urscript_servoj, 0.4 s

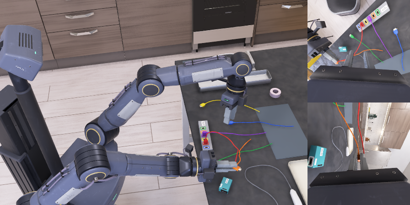R joints -45 58 -2 84 -155 35 48, 594 250 121, 83 53 -15, 4 22 97, 7. L joints -1 35 -38 41 14 106 144, 522 396 195, -3 -22 -97, 17 96 -22, 29. Torso joints 374. Camera 790 -529 1204, -39 61 -69, 88 48 -7
servoj([-0.7785, 1.0072, -0.0295, 1.4720, -2.7000, 0.6060, 0.8372]) # right
rq_move(238) # right
servoj([-0.0089, 0.6155, -0.6587, 0.7201, 0.2492, 1.8544, 2.5051]) # left
rq_move(188) # left
set_torso([0.374])

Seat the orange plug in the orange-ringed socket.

servoj([-0.7662, 0.9974, -0.0282, 1.4870, -2.7203, 0.6086, 0.8504]) # right
rq_move(254) # right
servoj([-0.0089, 0.6151, -0.6589, 0.7224, 0.2489, 1.8523, 2.5044]) # left
